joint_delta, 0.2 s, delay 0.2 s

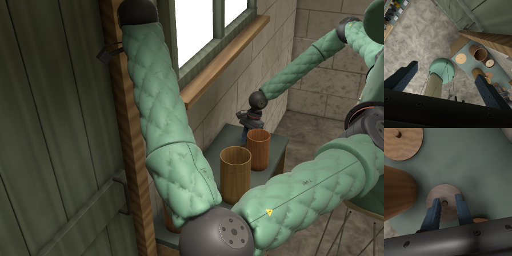R joints 77 66 -115 108 81 -40 -26, 645 -374 49, 12 30 -95, 93 -37 0, 28. L joints 123 74 -88 115 -66 115 -98, 564 457 718, 0 0 -100, 58 -81 0, 110. Torso joints 771. Camera 23 1156 1220, 43 -71 -55, -87 -49 -4

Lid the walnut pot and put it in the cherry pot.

R493505497506489501491500 L500499500499500500500500
